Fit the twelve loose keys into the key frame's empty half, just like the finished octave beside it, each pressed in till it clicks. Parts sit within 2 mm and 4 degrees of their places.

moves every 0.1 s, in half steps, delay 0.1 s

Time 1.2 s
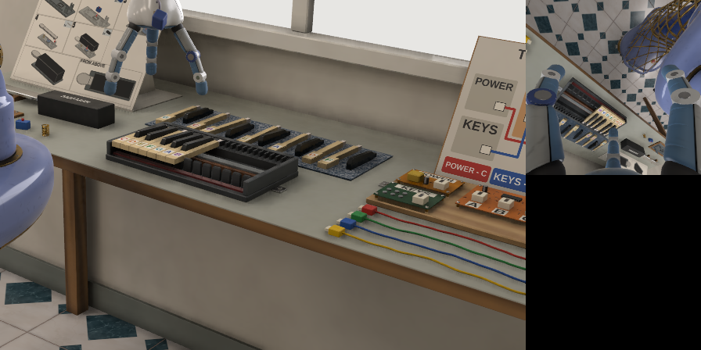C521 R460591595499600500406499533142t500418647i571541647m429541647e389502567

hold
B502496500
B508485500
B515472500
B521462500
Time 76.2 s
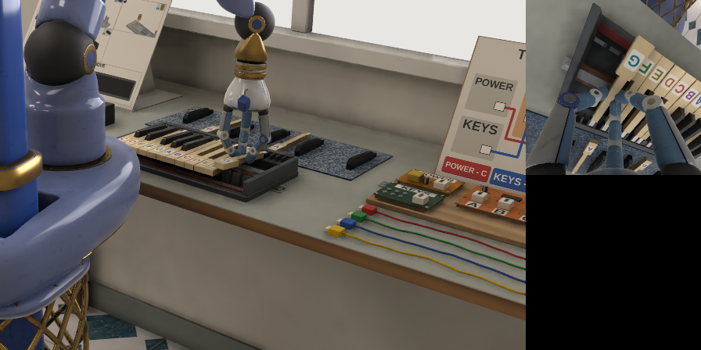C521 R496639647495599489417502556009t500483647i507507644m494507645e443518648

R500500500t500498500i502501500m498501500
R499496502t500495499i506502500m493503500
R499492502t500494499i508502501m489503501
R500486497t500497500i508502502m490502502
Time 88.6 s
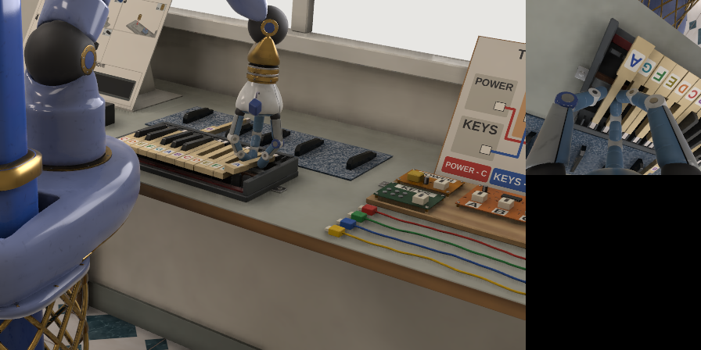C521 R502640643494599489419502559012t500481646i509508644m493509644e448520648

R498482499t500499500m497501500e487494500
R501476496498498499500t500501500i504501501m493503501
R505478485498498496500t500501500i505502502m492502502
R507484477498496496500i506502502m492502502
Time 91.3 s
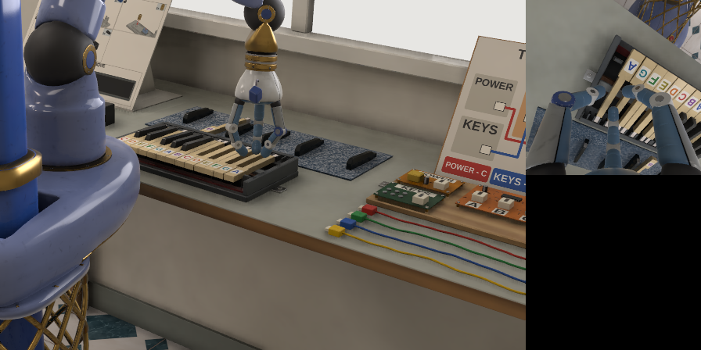C521 R502633642498599488418505557034t500478646i519512647m474515651e443516646

R480488599506502500500e473510525
R481494602506502500500e476516527
R481498602506502500500e481522528
R479500601e482522530
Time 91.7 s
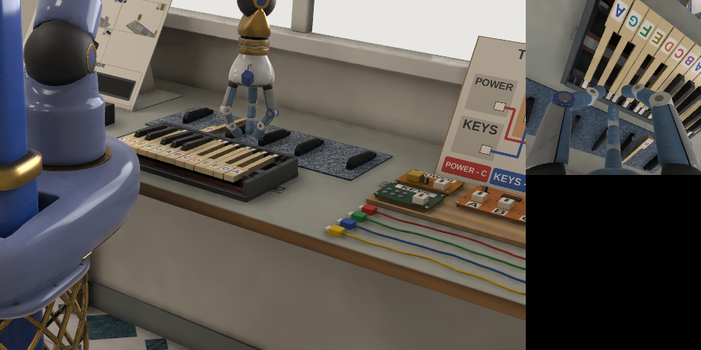C521 R498630662498599490419505558029t500478646i519511647m480511647e437518651

R479500601506500500500e487524531
R481500602506502500500e488526529
R481500602506502500500e490530531
R481500602506502500500e492534530
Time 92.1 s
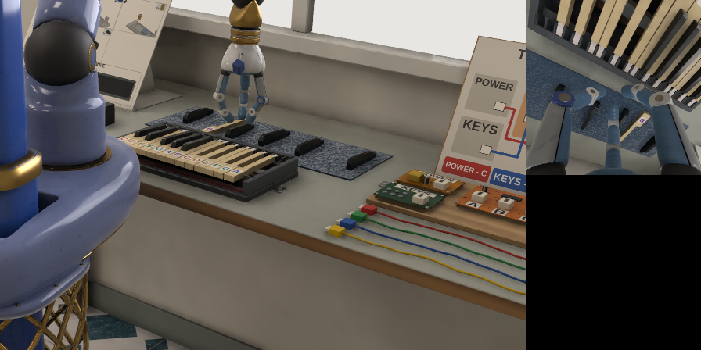C521 R494630685499600492419504559028t500478646i519511647m480511647e433524658

R479502604507500501500e494536532
R479504601507500501500
R482514598507502498500
R484524592507502498500
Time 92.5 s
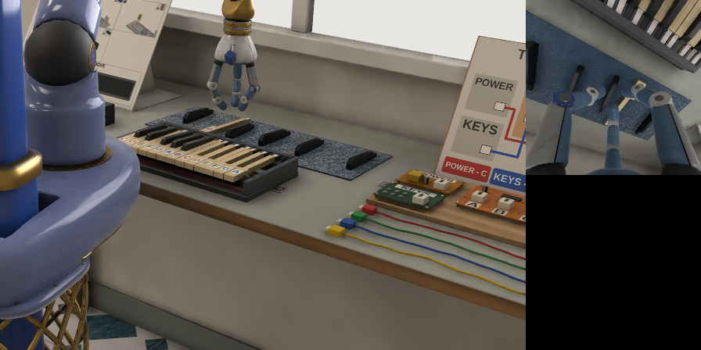C521 R490631707499600496420502559028t500478646i519511647m481511647e432533665

R488528569
R492526540
R498524517
R502522504
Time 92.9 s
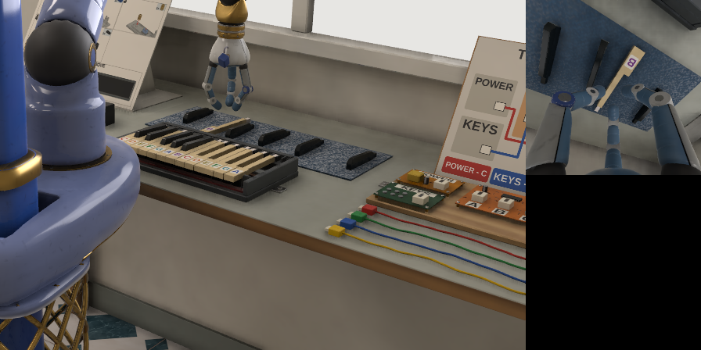C521 R487636723500600498420501560028t500478646i519511647m481511647e433542671

R502516501
R500508500
hold
hold
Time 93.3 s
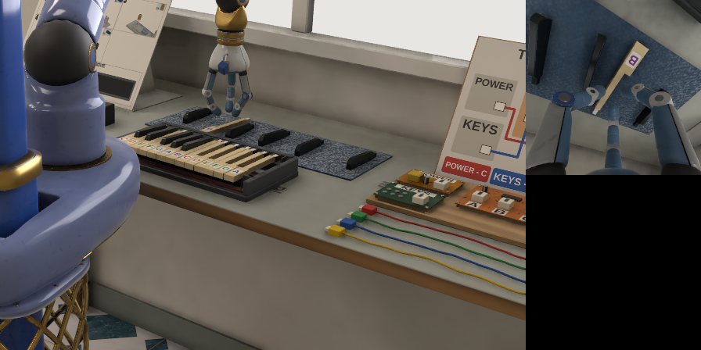C521 R487640723500600498420501560028t500478646i519511647m481511647e434544672

hold
R500506500503502500500
R500514500
R500520500503500500500e496510505
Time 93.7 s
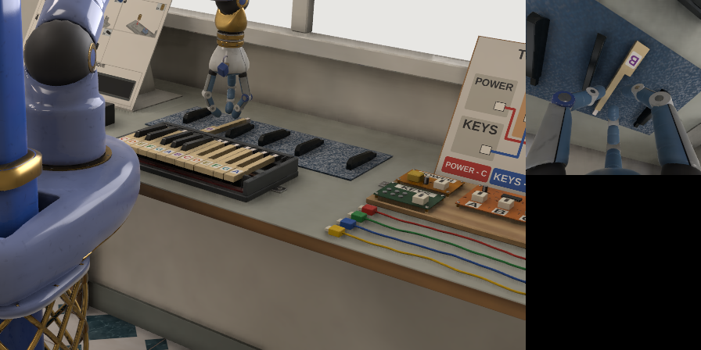C521 R487641723500600500421500561028t500478646i519511647m481511647e434544672

R500524500
R500524500
R500522500
R500516500
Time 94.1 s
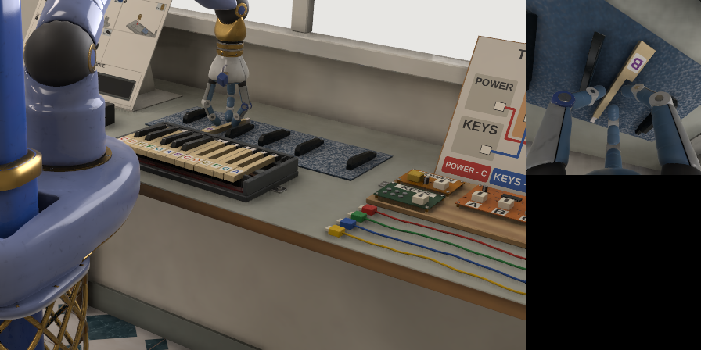C521 R487646723500600500420500561028t500478646i519511647m481511647e434546673

R500510500
hold
R500504500
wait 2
Rt500504500i496498500m505497500
hold
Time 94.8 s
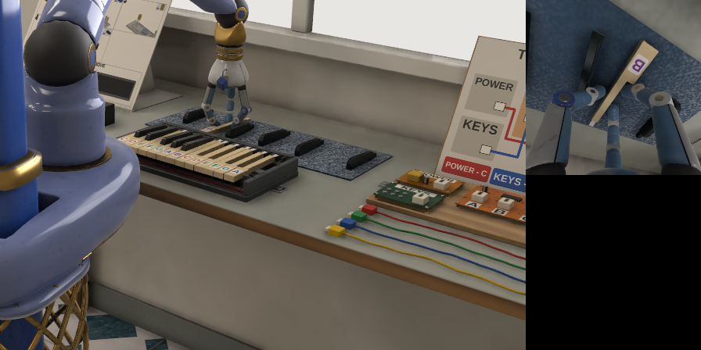C521 R487648723500600501420499561028t500478646i519511646m481511647e434547674

Rt500504500
Rt500504500i496498500m505497500
Rt500504500i496498500m505497500
Rt500499500i496498500m505497500
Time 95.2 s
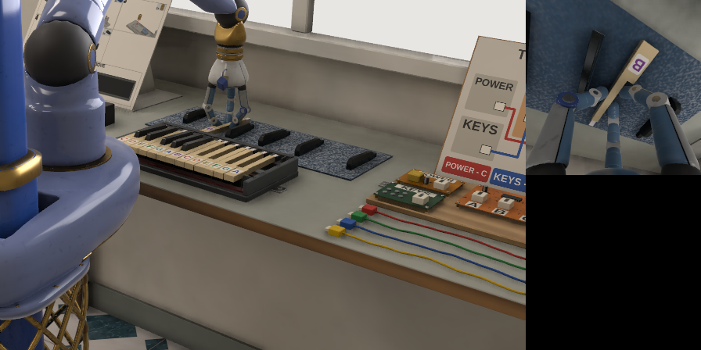C521 R487648724500600501420499561019t500482646i515509646m485509647e434547674

Ri500499500m506497499
Rt500506498i494496497m507495496
Rt500516493i485490490m515491490
Rt500524487i476485482m522486482
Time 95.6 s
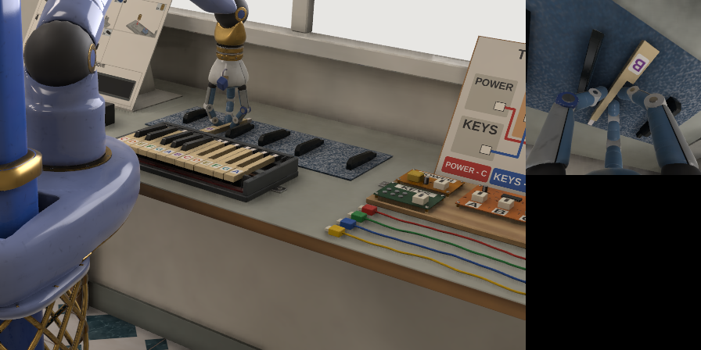C521 R487648724500600501420500561014t500482646i513508646m490507647e434547674

R497498500t500524487i477485482m523484481
R497486500t500524487i480486484m520485483
R500470500t500522487
R501458498t500522487
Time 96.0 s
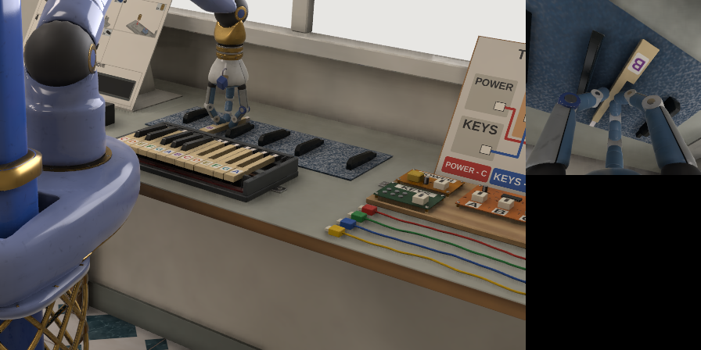C521 R487647724500600501420500561006t500485646i506507643m495507643e434547673

R502454491
R504456480
R511456457497500500500e493464481
R517456428494498500500e492454472
